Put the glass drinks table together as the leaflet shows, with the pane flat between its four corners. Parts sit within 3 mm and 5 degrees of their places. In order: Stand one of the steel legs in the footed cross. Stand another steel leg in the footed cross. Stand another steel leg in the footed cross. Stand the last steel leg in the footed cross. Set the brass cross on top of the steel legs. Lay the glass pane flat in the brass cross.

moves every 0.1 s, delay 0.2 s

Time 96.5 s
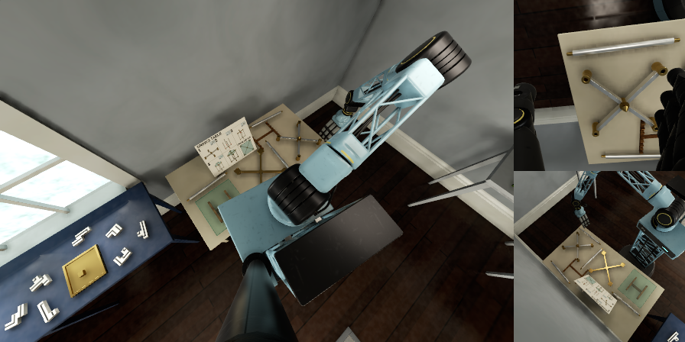C566 R632740432500600500413500451152t500408676i530590678m500590678r470590678e618578363

hold
R488496509500504500500t500503500i500497500m500497500r500497500
R471490524500511500500t500507500i500493500m500493500r500493500
R457485535500516500500t500510500i500490500m500490500r500490500
R453484538500518500500t500511499i500490499m500490499r500490499
R454485536500518500500t500509499i500490499m500490499r500490499
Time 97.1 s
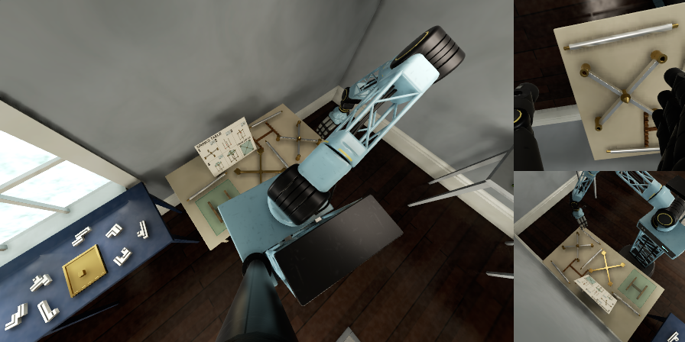C566 R622736440499600500407499463145t500414677i530583679m500583679r470583679e611575369

R455484537500518500500t500508500i500490500m500490500r500490500
R454484537500517500500t500507500i500489500m500489500r500489500
R455485537500517500500t500506500i500489500m500489500r500489500
R455485536500517500500t500507500i500488500m500488500r500488500
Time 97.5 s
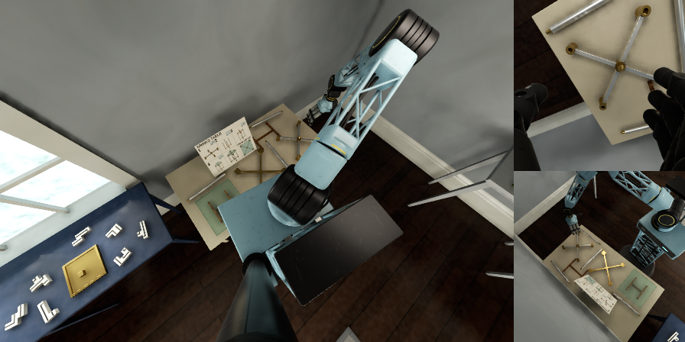C566 R603730455499600500401499488123t500424676i530570678m500570678r470570678e596572380

R455484537500517500500t500507499i500488500m500488500r500488500
R455484537500517500500t500508499i500488500m500488500r500488500
R455485537500518500500t500509500i500488500m500488500r500488500
R454485536500518500500t500509500i500489500m500489500r500489500
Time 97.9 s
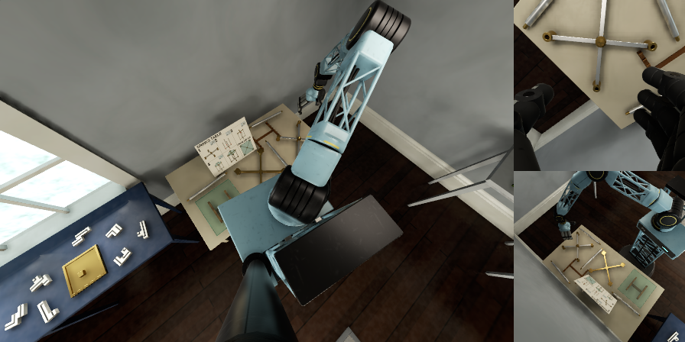C566 R585724470500600500401500513100t500432676i530556678m500556678r470556678e580571389

R454485536500517500500t500510500i500489500m500489500r500489500
R455485536501517500500t500511500i500488500m500488500r500488500
R457486535501516500500t500511500i500489500m500489500r500489500
R460488533500516500500t500510500i500495500m500495500r500495500
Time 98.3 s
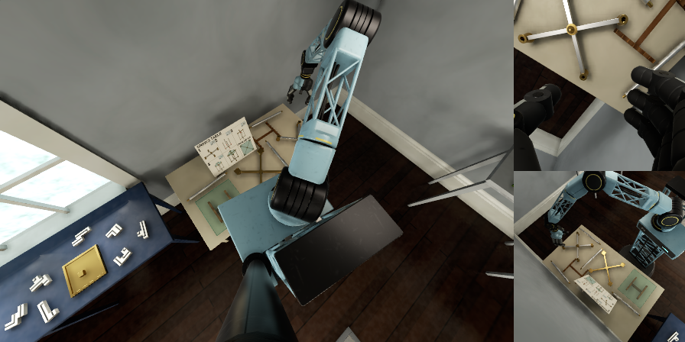C566 R566717485500600500408500538077t500442676i530543678m500543678r470543678e565574396

R461489531500515500500t500511500i500496500m500496500r500496500
R463490530500514500500t500511500
R464491529501514500500t500503500i500499500m500499500r500499500
R465491529501514500500t500508499i500495499m500495499r500495499
